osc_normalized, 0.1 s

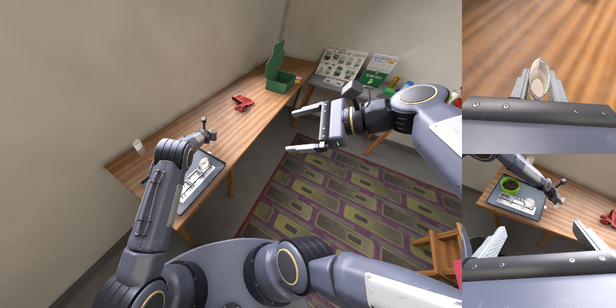R 350 -230 433, 53 61 -59, 84 -43 33, 110. L 785 0 67, 76 -25 -60, -31 -95 0, 29. Base. Camera 49 10 719, 64 -12 -76, -17 -98 2

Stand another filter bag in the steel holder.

[0.000, 0.000, 0.000, 0.000, 0.000, 0.000, -1.00, -0.009, 0.006, 0.062, 0.000, 0.000, 0.000, 0.49, 0.000, 0.000, 0.000]
